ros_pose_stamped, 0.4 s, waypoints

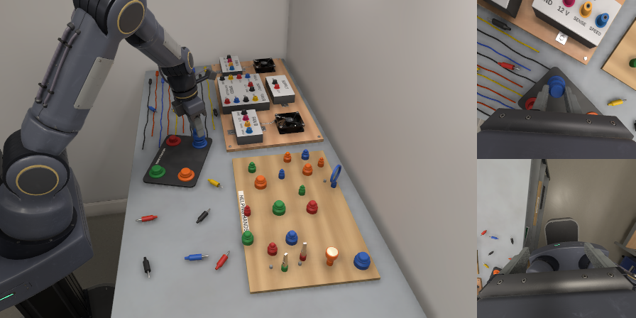R 303 54 324, 0 0 -100, 0 -100 0, 110. L -122 590 66, -1 14 -99, 100 8 0, 30. Base. Camera 711 337 671, -70 32 -64, 44 90 -3
right_pose: {position: {x: 0.3033, y: 0.0541, z: 0.3241}, orientation: {x: 1.000, y: 0.000, z: -0.001, w: 0.001}}
right_gripper: {position: 0.1100}
left_pose: {position: {x: -0.1222, y: 0.5897, z: 0.0663}, orientation: {x: -0.676, y: -0.733, z: -0.051, w: 0.052}}
left_gripper: {position: 0.0305}
base: {forward: 0.0000, left: 0.0000, turn_left: 0.000}

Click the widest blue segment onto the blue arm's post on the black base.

right_pose: {position: {x: 0.3032, y: 0.0542, z: 0.3242}, orientation: {x: 1.000, y: 0.000, z: -0.001, w: 0.000}}
left_pose: {position: {x: -0.1222, y: 0.5895, z: 0.0532}, orientation: {x: -0.676, y: -0.733, z: -0.051, w: 0.052}}
left_gripper: {position: 0.0000}
base: {forward: 0.0001, left: 0.0001, turn_left: 0.000}
